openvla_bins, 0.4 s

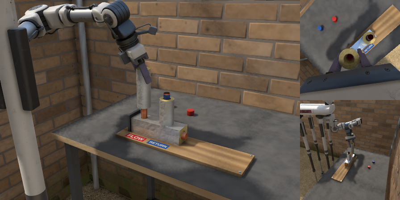R -18 -74 986, 37 80 48, 42 31 -85, 45. Base. Camera 483, -2 -94 -35

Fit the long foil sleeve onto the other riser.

128 153 137 129 128 128 95 128 128 128
